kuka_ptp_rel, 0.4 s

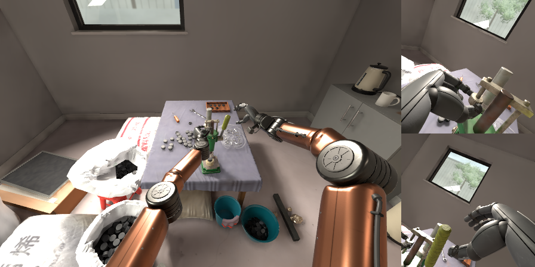R joints 19 48 13 71 -83 -31 62, 734 -187 462, 55 53 -64, 72 9 69, 50, tips 12 8 105, 18 71 105, 3 71 105, -10 72 102. L joints -2 104 80 24 -6 -32 -11, 823 -46 330, 78 -58 -22, -60 -80 0, 9, tips 12 -23 104, 13 -53 105, 5 -36 61, -8 -34 55. Torso joints 28. Camera 67 -2 881, 79 -2 -62, -2 -100 0

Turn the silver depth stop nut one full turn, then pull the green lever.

R: PTP_REL {A1 -0.02, A2 0.04, A3 -0.02, A4 -0.06, A5 -0.03, A6 0.01, A7 0.04}
R: GRIP(50.7)
L: PTP_REL {A1 5.32, A2 -1.90, A3 -1.77, A4 4.22, A5 4.44, A6 10.99, A7 -5.31}
L: GRIP(0.0)
L: SET_thumb({thumb_x 1.6, thumb_y -11.3, thumb_z -6.3})
L: SET_index({index_x 2.0, index_y 9.8, index_z -5.5})
L: SET_middle({middle_x 0.0, middle_y -0.1, middle_z -2.8})
L: SET_ring({ring_x 0.0, ring_y 0.0, ring_z -2.6})
